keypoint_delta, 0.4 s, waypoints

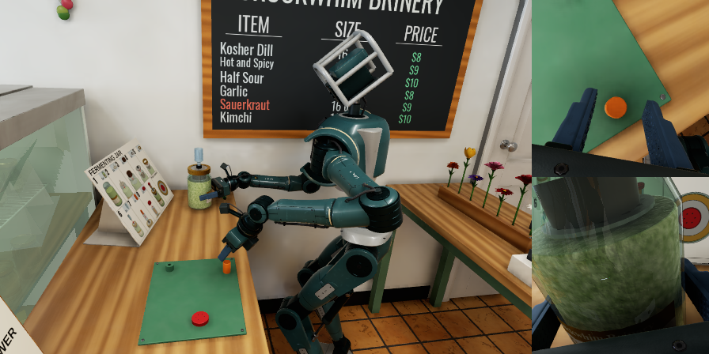R -255 591 1334, -88 14 -45, -45 0 89, 100. L -85 579 878, -45 84 29, 52 -1 85, 44. Base. Camera 1454, 2 36 93, 100 -5 0

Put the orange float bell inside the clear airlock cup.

R500502501495501508504501491 L495526501505501502501501505 B500500500
